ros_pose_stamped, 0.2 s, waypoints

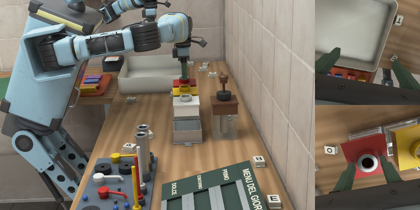R 523 -5 180, 0 -1 -100, -1 -100 1, 52. L 383 404 291, 0 0 -100, -2 -100 0, 110. Base. Camera 481 -1792 684, -4 94 -33, 100 2 -6
right_pose: {position: {x: 0.5229, y: -0.0053, z: 0.1803}, orientation: {x: 1.000, y: -0.006, z: 0.002, w: 0.006}}
right_gripper: {position: 0.0523}
left_pose: {position: {x: 0.3830, y: 0.4039, z: 0.2912}, orientation: {x: 1.000, y: -0.008, z: -0.002, w: 0.001}}
left_gripper: {position: 0.1098}
base: {forward: 0.0000, left: 0.0000, turn_left: 0.000}

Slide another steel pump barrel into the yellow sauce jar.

right_pose: {position: {x: 0.5229, y: -0.0055, z: 0.1799}, orientation: {x: 1.000, y: -0.006, z: 0.002, w: 0.008}}
left_pose: {position: {x: 0.3837, y: 0.4047, z: 0.2913}, orientation: {x: 1.000, y: -0.008, z: 0.001, w: 0.004}}
base: {forward: -0.0005, left: -0.0002, turn_left: 0.000}
